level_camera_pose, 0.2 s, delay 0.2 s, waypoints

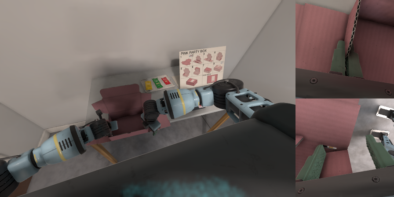R 14 609 290, 0 100 2, 65 2 -76, 70. L -232 613 309, -12 86 49, 97 0 24, 2. Base. Head -17 49. Camera 1415, 0 75 66, 100 0 0
R503652322500600502565502424070 L442653327488586549597500524002 B500500500 E500500

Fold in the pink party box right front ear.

R494650320500600502563502422031 L442658327488586549597500525000 E501500
